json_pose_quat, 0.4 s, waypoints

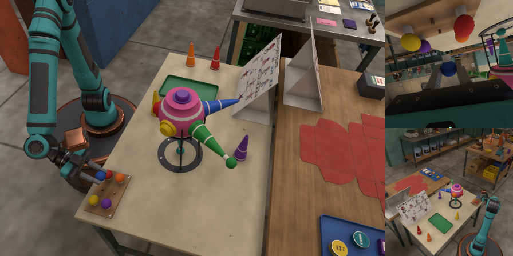R 56 -621 111, 73 -57 -38, 61 79 1, 34. Base. Camera 179 -1126 928, 25 59 -77, 94 -33 6
{"arm": {"position": [0.056, -0.621, 0.111], "rotation": [0.530, 0.273, 0.783, -0.176], "gripper": 0.034}, "base": [0.000, 0.000, 0.000]}

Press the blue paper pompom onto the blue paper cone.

{"arm": {"position": [0.173, -0.642, 0.223], "rotation": [0.409, 0.213, 0.884, -0.083], "gripper": 0.000}}
